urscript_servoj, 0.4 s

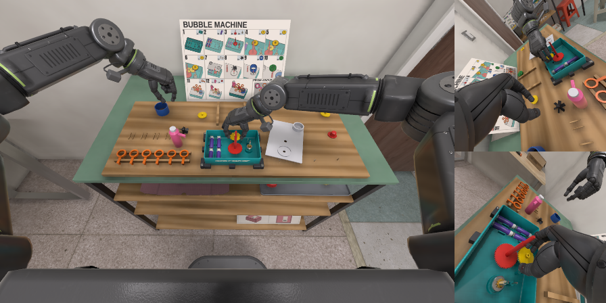R joints 94 33 -109 95 105 -37 -22, 516 -26 69, 0 0 -100, 26 97 0, 28, tips 13 18 104, 20 59 106, 5 59 105, -9 36 47, -18 35 43. L joints 96 45 -97 75 124 -64 -55, 588 190 160, 0 0 -100, -22 98 0, 7, tips 12 -25 105, 13 -53 105, 5 -37 62, -8 -34 56, -18 -33 50. Torso joints 683. Base. Head 0 54. Camera 127 1 523, 58 0 -82, 0 -100 0
servoj([1.6385, 0.5772, -1.9059, 1.6654, 1.8377, -0.6463, -0.3769]) # right
rq_move(165) # right
set_thumb([0.013, 0.018, 0.104]) # right
set_index([0.020, 0.059, 0.106]) # right
set_middle([0.005, 0.059, 0.105]) # right
set_ring([-0.009, 0.036, 0.047]) # right
set_little([-0.018, 0.035, 0.043]) # right
servoj([1.6730, 0.7821, -1.6920, 1.3050, 2.1718, -1.1243, -0.9629]) # left
rq_move(231) # left
set_thumb([0.012, -0.025, 0.105]) # left
set_index([0.013, -0.053, 0.105]) # left
set_middle([0.005, -0.037, 0.062]) # left
set_ring([-0.008, -0.034, 0.056]) # left
set_little([-0.018, -0.033, 0.050]) # left
set_torso([0.683])
set_base([0.000, 0.000, 0.0000])
set_head([0.0016, 0.9506])

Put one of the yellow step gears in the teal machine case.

servoj([1.6254, 0.5674, -1.9063, 1.6513, 1.8337, -0.6401, -0.3818]) # right
rq_move(211) # right
set_thumb([0.014, 0.030, 0.102]) # right
set_index([0.019, 0.052, 0.104]) # right
set_middle([0.006, 0.053, 0.103]) # right
rq_move(232) # left
set_ring([-0.008, -0.034, 0.055]) # left
set_little([-0.017, -0.033, 0.050]) # left
set_base([0.000, 0.000, 0.0005])
